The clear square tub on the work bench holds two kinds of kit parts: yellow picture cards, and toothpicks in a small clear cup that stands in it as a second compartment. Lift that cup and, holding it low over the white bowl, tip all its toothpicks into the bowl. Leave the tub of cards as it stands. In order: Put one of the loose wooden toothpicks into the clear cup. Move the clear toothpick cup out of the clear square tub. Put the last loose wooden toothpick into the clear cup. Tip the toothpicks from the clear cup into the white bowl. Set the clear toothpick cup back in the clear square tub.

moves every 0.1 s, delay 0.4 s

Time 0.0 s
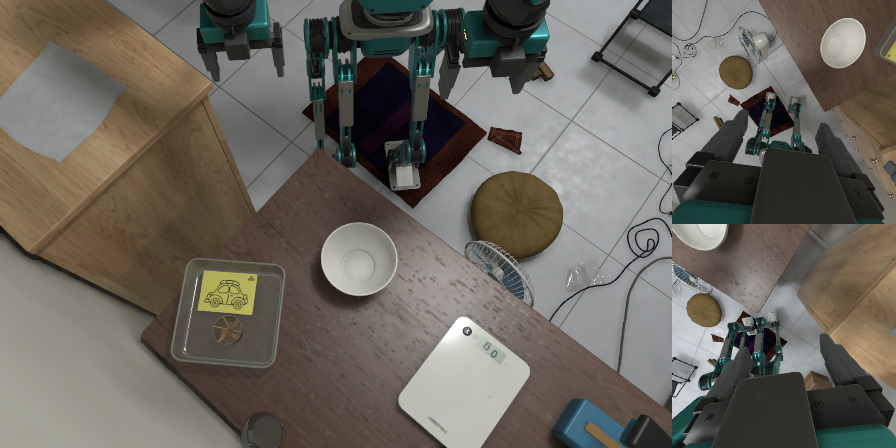C570 R463675381500600500400500493094e406632426 L550656359500600500400500492094e608608404

hold
R499502496499500500500
R498505489498501500500
R497511478496503501500 L500500500
R496517467494504501500
R494520460492505501500e504506486
R493522457490505501500e504506486
R493522457489506501500
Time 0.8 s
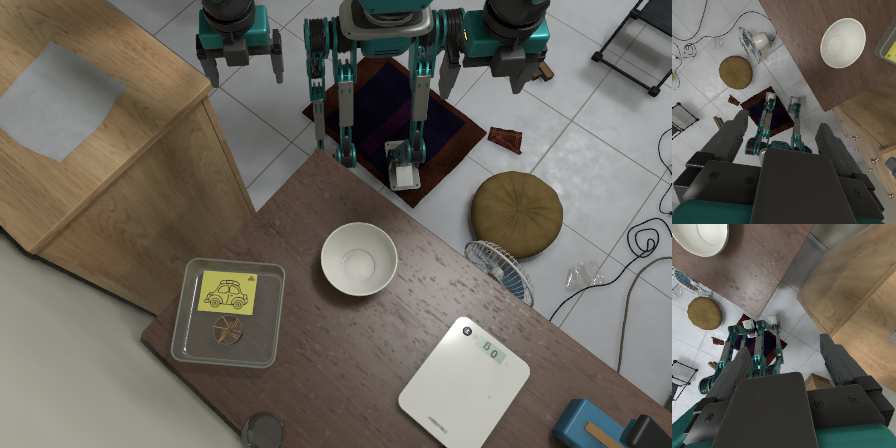C570 R462678375499600497400499495094e407632425 L550656359500600500400500492094e608607404

R494522457489506501500
R494523457489506501500e506509484
R493523458488507502500
R493522458487507502500
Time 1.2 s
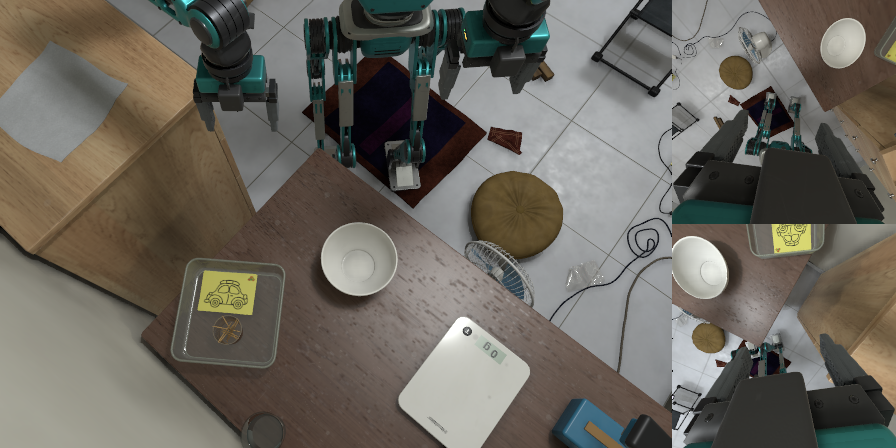C570 R459687357497599484400497503094e409634418 L550656359500600500400500493094e608607404

R494522459488507501500
R494523460488507501500
R494524460487507502500
R494525461487506501500e511516481
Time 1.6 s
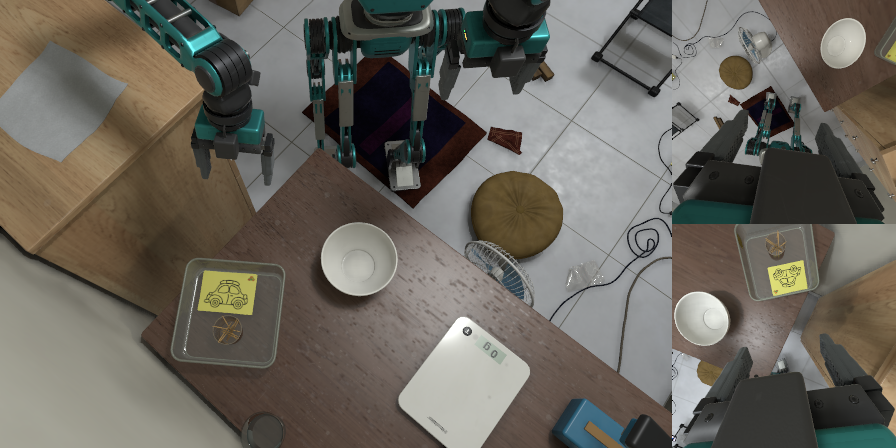C570 R455699336491594466401496515094e412637411 L550656359500600500400500492094e608607404

R493526461488506501500
R493527461489506501500
R494528461490506501500
R494529463491505501500
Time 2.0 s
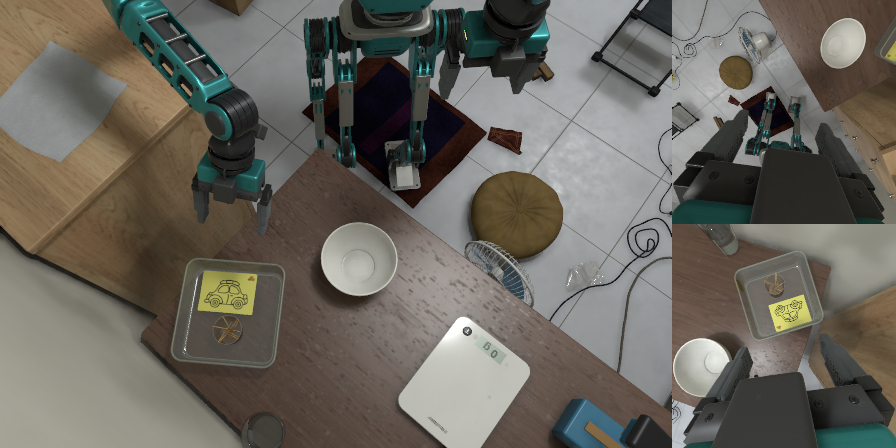C570 R453708321485587453403497525094e417641403 L550656359500600500400500492094e608607404

R494531464493504501500
R495529469496502500500
R497525476
R498518483499500500500
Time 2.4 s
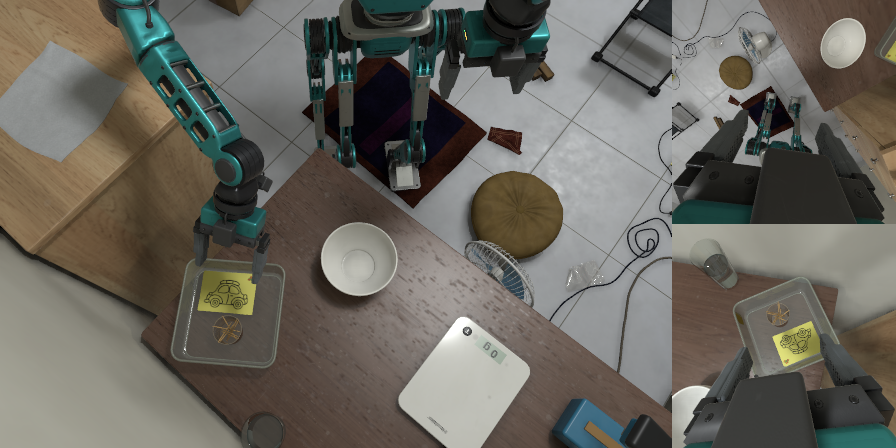C570 R449721304479579442406499533094e425649393 L550656359500600500400500492094e608607404

R499511489
R500506495
hold
hold
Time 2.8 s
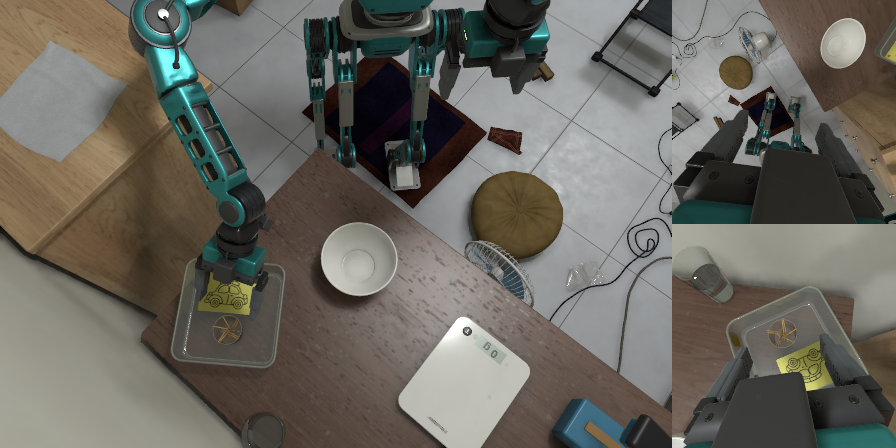C570 R448732293478577440406500535094e433657386 L550656359500600500400500492094e608607404

R500501499500500500490
R498505494
R496511490499500500485
R494519485
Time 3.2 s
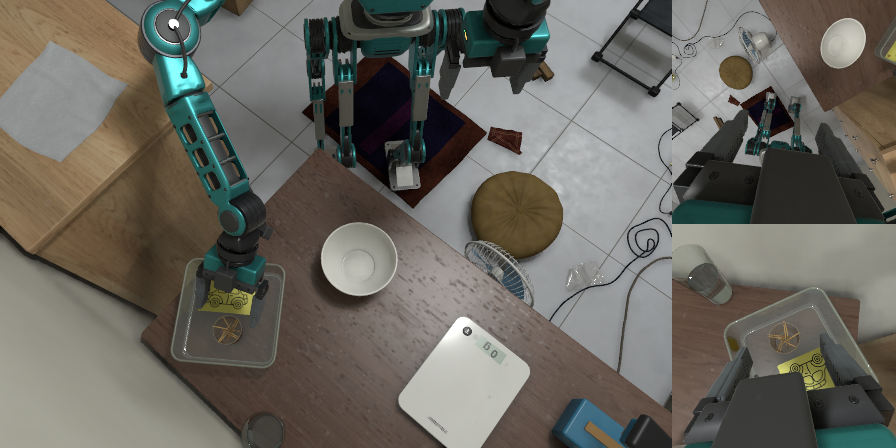C570 R448734292478577440406500535094e435658385 L550656359500600500400500492094e608608404

R494524483
R496523486
R497519490500500500494
R498514494
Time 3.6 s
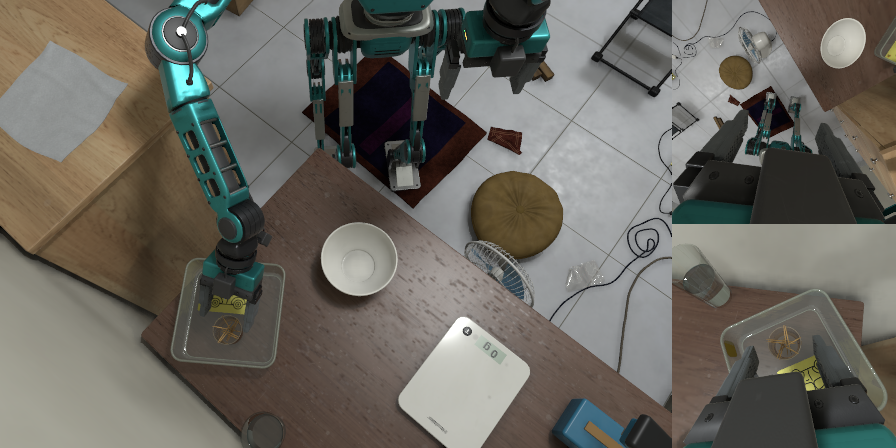C570 R446739287478576440406500535076e439663383 L550656359500600500400500492094e608608404

R499509497
hold
hold
R500500500500500500479
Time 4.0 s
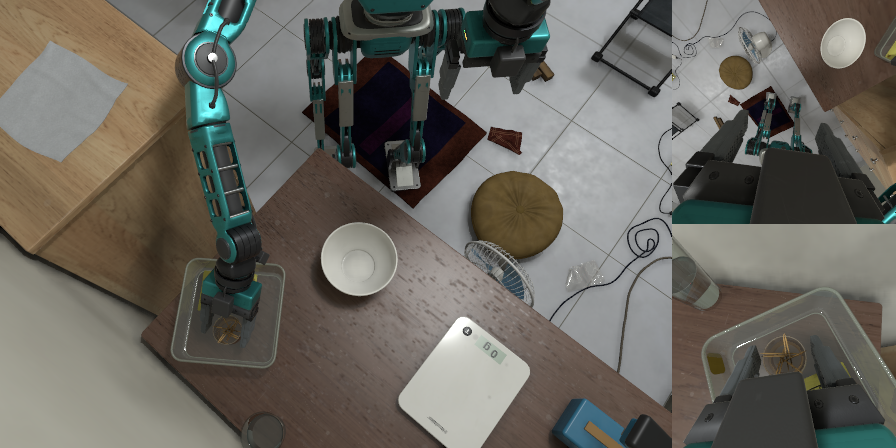C570 R444748283478577440406500535070e447672381 L550656359500600500400500492094e608607404

hold
R500501500
hold
hold
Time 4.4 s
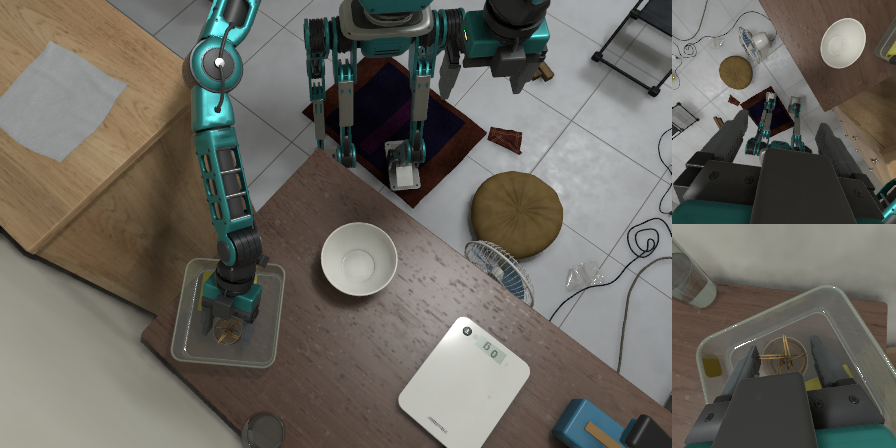C570 R444748282478576440406500535061e448673381 L550656359500600500400500492094e608608404

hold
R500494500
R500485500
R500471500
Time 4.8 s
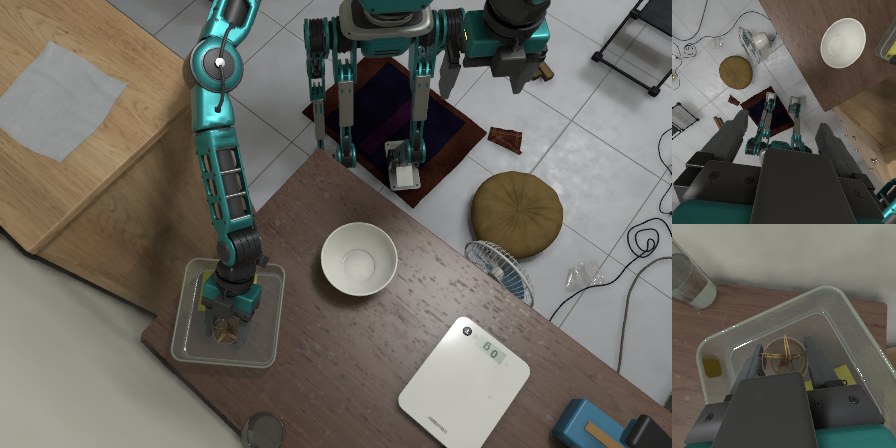C570 R444748282478576440406500535054e448673381 L550656359500600500400500492094e608608404

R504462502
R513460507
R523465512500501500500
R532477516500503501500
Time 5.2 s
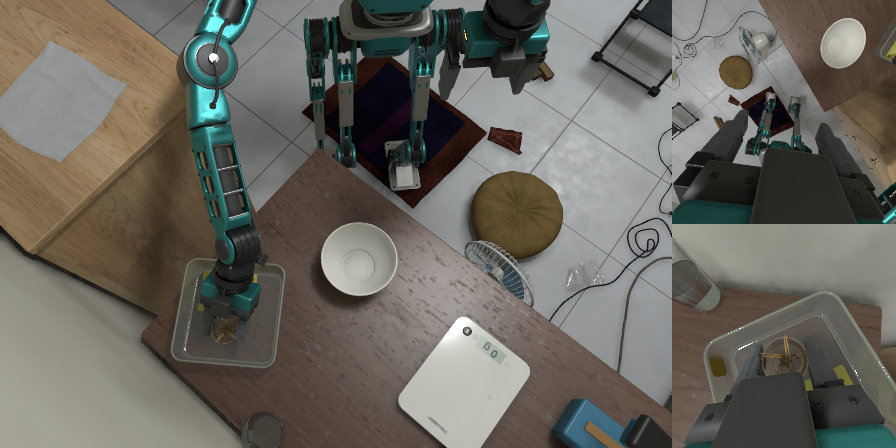C570 R444742282478576440406500535055e445668381 L550656359500600500400500492094e608608404

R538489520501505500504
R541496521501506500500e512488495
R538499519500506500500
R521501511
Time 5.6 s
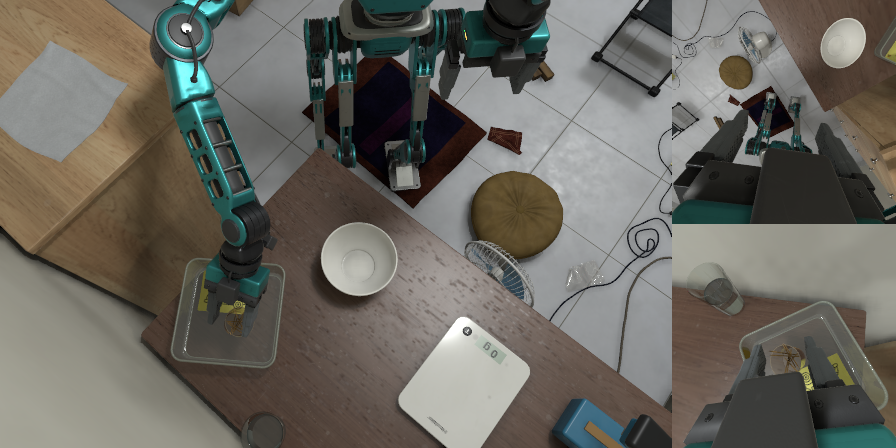C570 R454727287476576440407500537053e440656382 L550656359500600500400500492094e608608404

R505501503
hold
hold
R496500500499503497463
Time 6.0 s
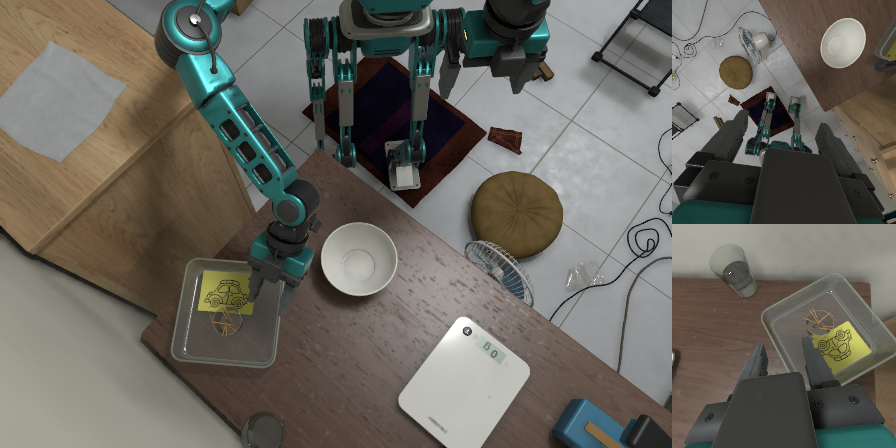C570 R468726295472576442410500544049e444653380 L550656359500600500400500493094e608607404

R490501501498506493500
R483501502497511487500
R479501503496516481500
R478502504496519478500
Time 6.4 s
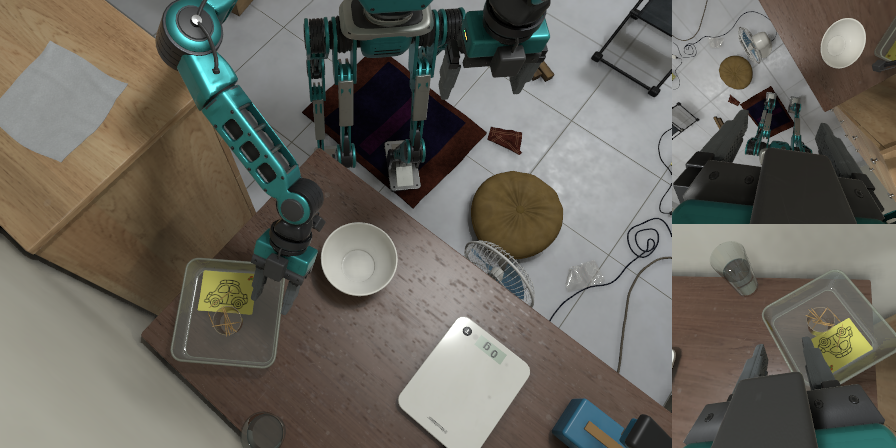C570 R468726295472577442411502545049e444653381 L550656359500600500400500492094e608607404

R479503504496521477500
R480503504496522477500
R481504505497522477500
R482504505498522477500
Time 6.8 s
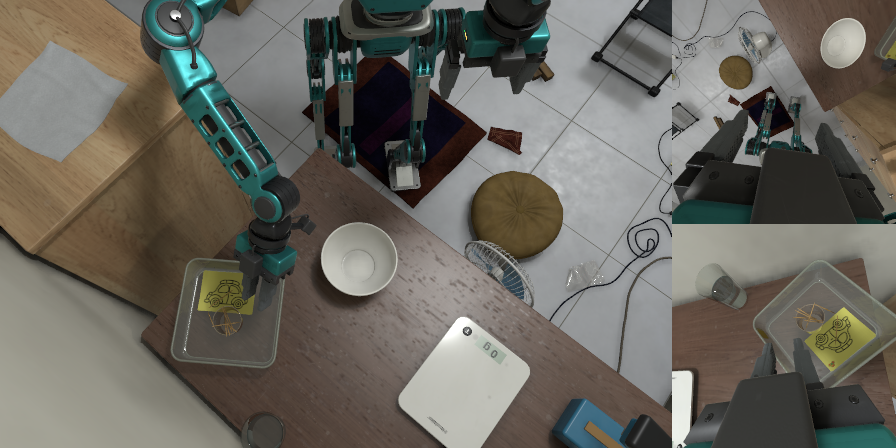C570 R459727296479580443427526563018e435655385 L550656359500600500400500492094e608607404

R482504504499522476500
R483504503500522477500
R483505503501523477500
R484505504501523477500
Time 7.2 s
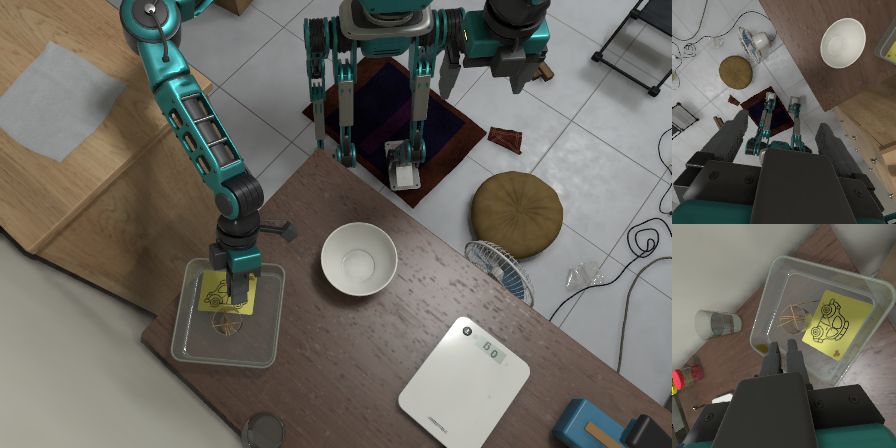C570 R451728298489582444466550580012e426658391 L550656359500600500400500492094e608607404

R485506504502523478500
R486507503503523479500
R486508502504523479500
R486509501505524478500
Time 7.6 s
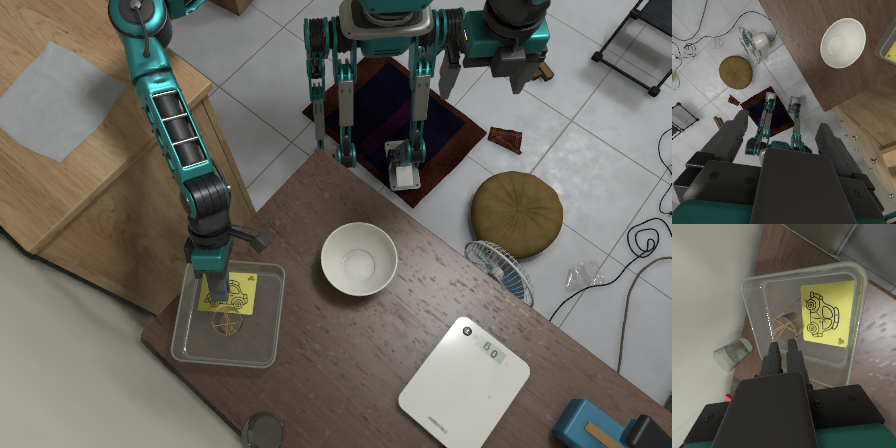C570 R443730300500584446515553583012e421661396 L550656359500600500400500492094e608607404

R487510500505524479500
R489513499505523480500
R491516497505522482500
R494518495504516488500
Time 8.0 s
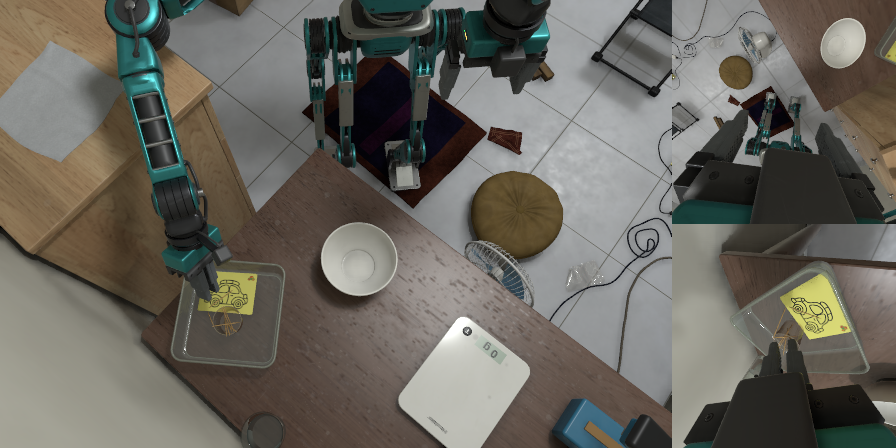C570 R437734301510586450560535572012e420665398 L550656359500600500400500492094e608607404

R497517494502509494500
R499513494501504497500
R500509495
R500505498
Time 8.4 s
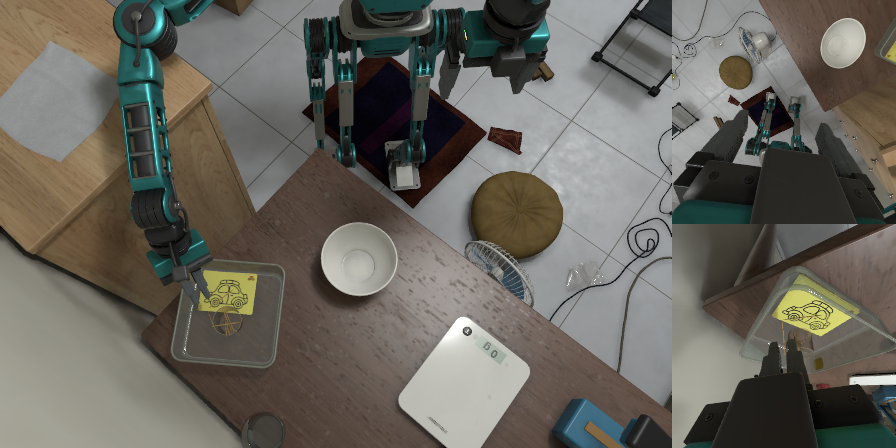C570 R433740300517586451586512550012e422670396 L550656359500600500400500492094e608607404

hold
hold
hold
R501503498
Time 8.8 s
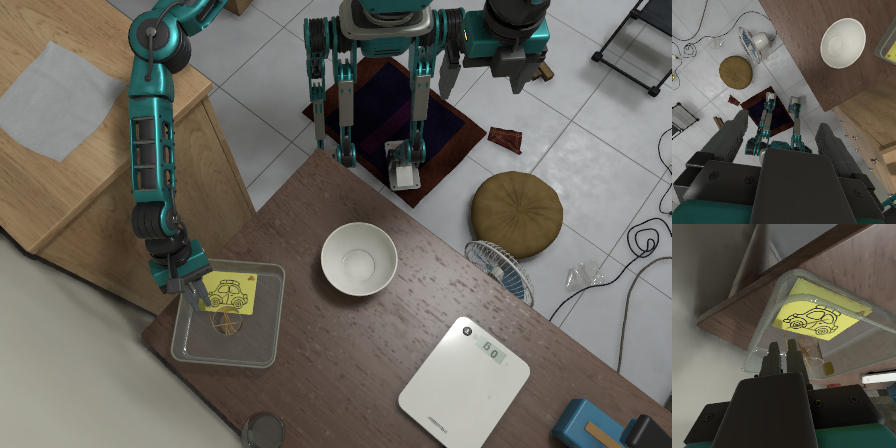C570 R433745298518586452588508547012e426674394 L550656359500600500400500492094e608607404

R502507496500501501500
R503511494
R503513493
R503512494
R502509495
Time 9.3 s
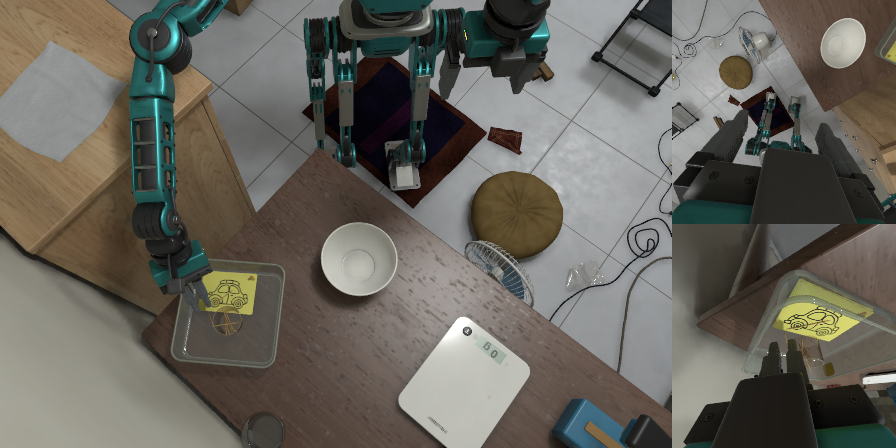C570 R433746297517586452588509547012e428674393 L550656359500600500400500492094e608607404

R501505497
R500504499
R500502499
hold
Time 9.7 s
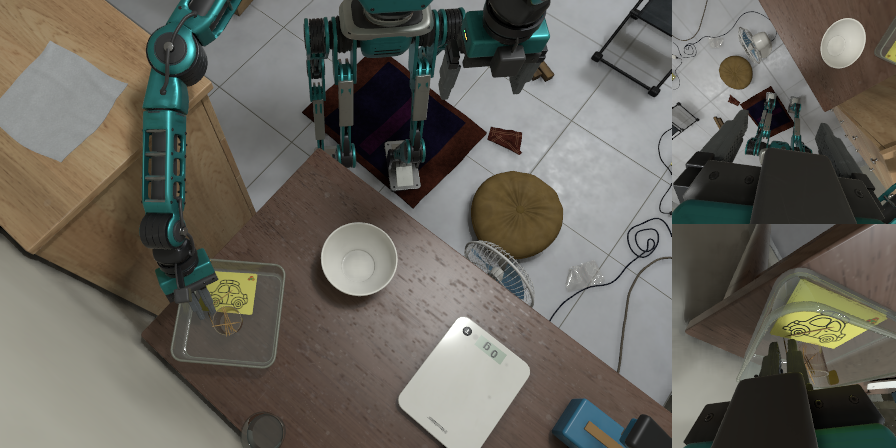C570 R434751295516586452588509546012e434678389 L550656359500600500400500492094e608607404

hold
R500502500500500500488
hold
hold
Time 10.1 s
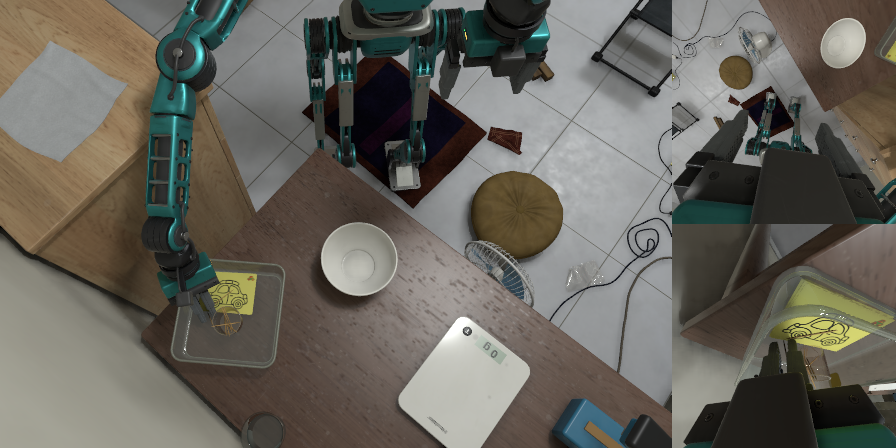C570 R434752294516586451588509546012e436679389 L550656359500600500400500492094e608607404

hold
hold
hold
hold
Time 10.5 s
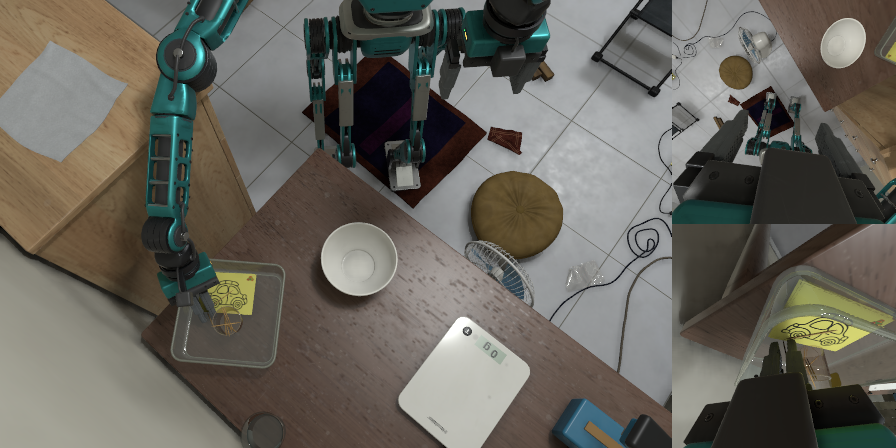C570 R434752294517586451588509546002e436679389 L550656359500600500400500492094e608607404

R499498502
R499493504
R499485505499499501500
R500478507498497502500
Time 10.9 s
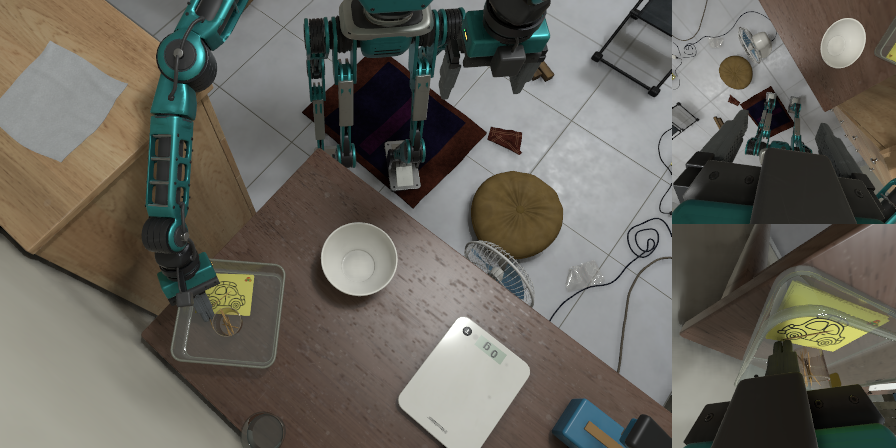C570 R434752294517586451588509546001e436679389 L550656359500600500400500492094e608607404

R502476506494488509500e476479513
R504478503490479516500e480481512
R506481500489474520500e487487507
R506484498489473521500
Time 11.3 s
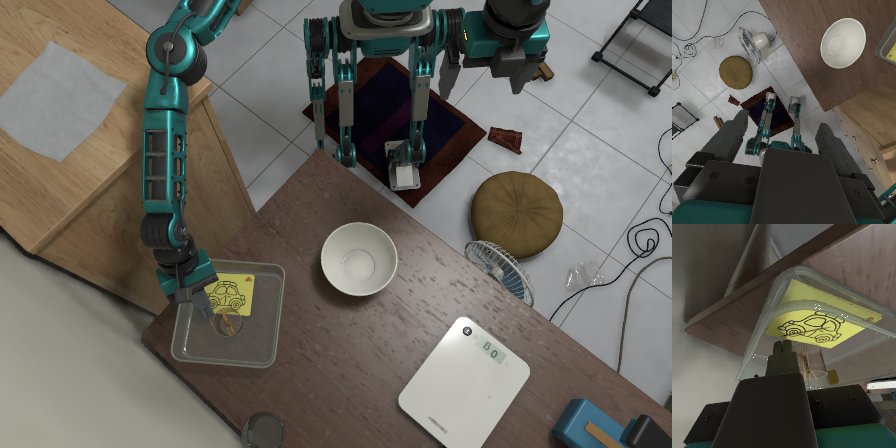C570 R434747296516585451587511547001e428674393 L550656359500600500400500492094e608607404

R506486497490473522500
R506487496490474523500
R506488496490474523500
R506490496491474524500
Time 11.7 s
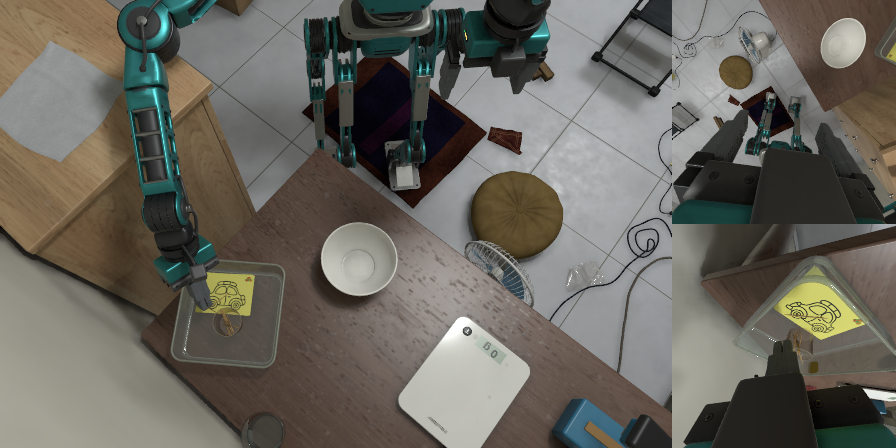C570 R436738297512581443562539568001e421668397 L550656359500600500400500492094e608607404

R506491495492475525500
R507491494491476526500
R507493495492476526500
R506494494492477526500
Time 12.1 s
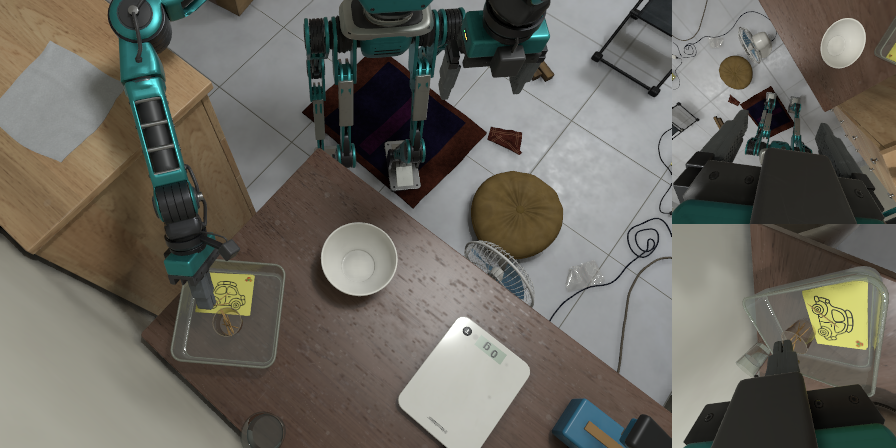C570 R438732295508576435512563576001e420665398 L550656359500600500400500492094e608607404

R506495493492478527500
R506496494493478528500e505493494
R506497493494479529500
R505499493494480529500
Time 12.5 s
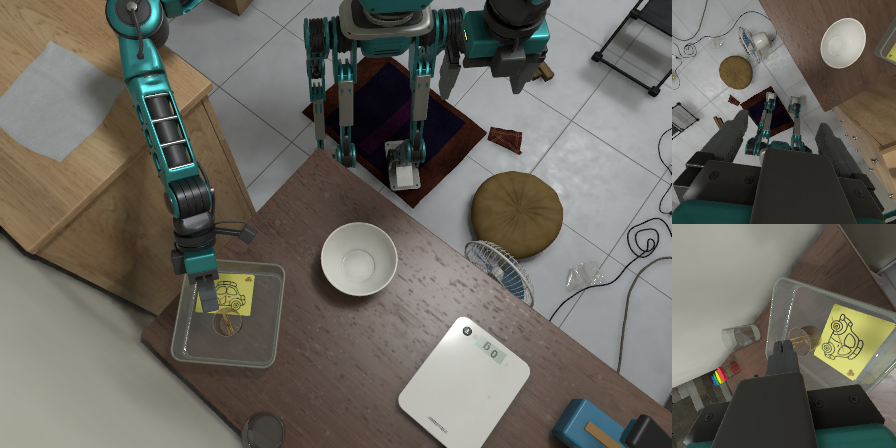C570 R441729292504570429458566562001e420663397 L550656359500600500400500492094e608607404

R505502493494480529500
R505503492494481528500
R504505493496485524500
R502507494497489519500
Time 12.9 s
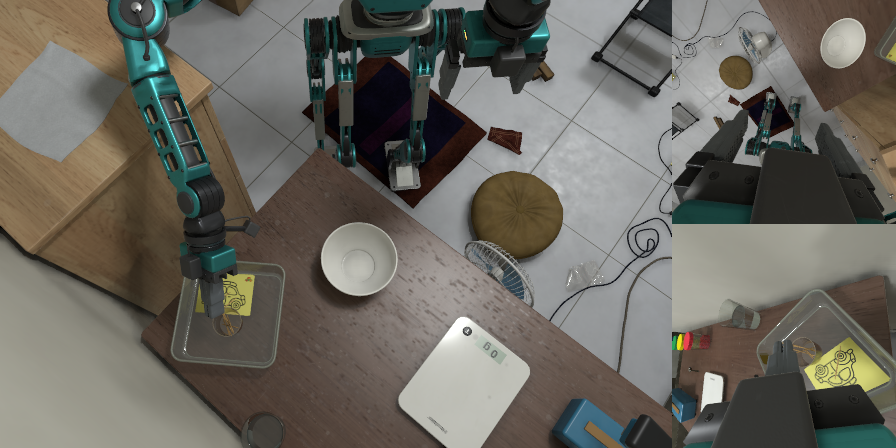C570 R444727289500564423416542535001e422661395 L550656359500600500400500492094e608607404

R501507495498494511500
R500506497499498504500
R500503499
R500501500500500500500
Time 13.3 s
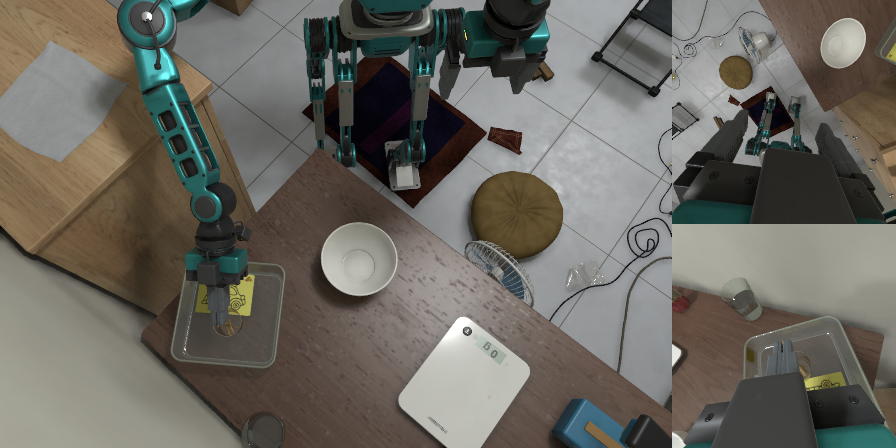C570 R446729286497557418401506509001e426663392 L550656359500600500400500492094e608607404

R500500500
hold
R500501500
R500504500
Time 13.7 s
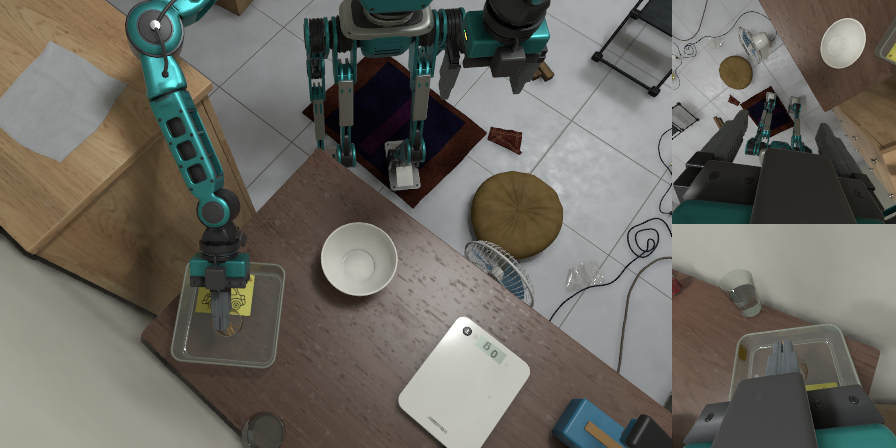C570 R446731285496556417400499505001e427665391 L550656359500600500400500492094e608607404

R500508500
R500512499
R500515499
R500515500500500499500
R500512500
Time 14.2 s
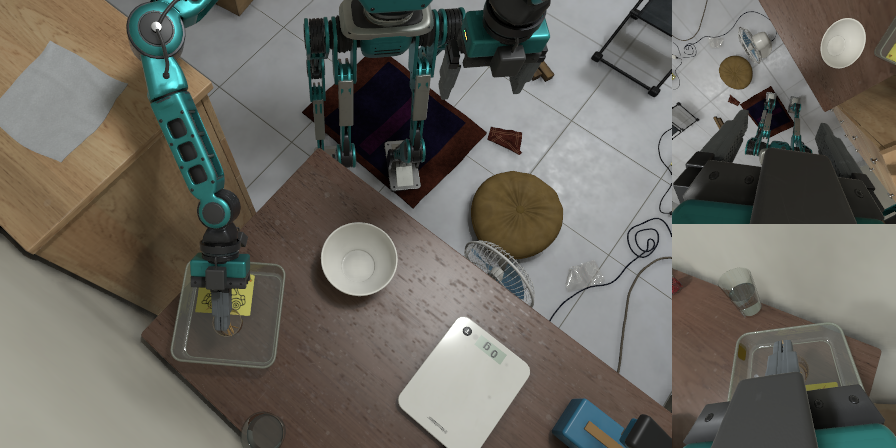C570 R446733285496556417400500505001e427666391 L550656359500600500400500492094e608607404

R500507500
R500504500500500500511
hold
R500501500
